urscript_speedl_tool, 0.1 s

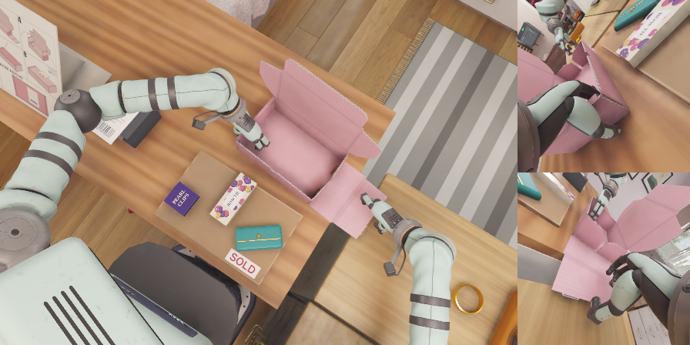R 290 944 144, -9 98 16, -48 -18 86, 31, tips 13 9 91, 13 70 92, 5 36 62. L -2 960 335, 0 100 4, -85 -3 53, 44, tips 13 -10 104, 18 -67 105, 3 -67 105. Base. Camera 976, 2 97 25, 100 -2 0

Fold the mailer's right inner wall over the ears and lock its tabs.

speedl(in_tool([0.000, 0.000, 0.000, 0.00, 0.00, 0.00]), a=5) # right
rq_move(157) # right
set_thumb([0.000, 0.000, 0.000]) # right
set_index([0.000, 0.000, 0.000]) # right
set_middle([0.000, 0.000, 0.000]) # right
speedl(in_tool([0.000, 0.000, 0.000, 0.00, 0.00, 0.00]), a=5) # left
rq_move(111) # left
set_thumb([0.000, 0.000, 0.000]) # left
set_index([0.000, 0.000, 0.000]) # left
set_middle([0.000, 0.000, 0.000]) # left
set_base([0.000, 0.000, 0.00])
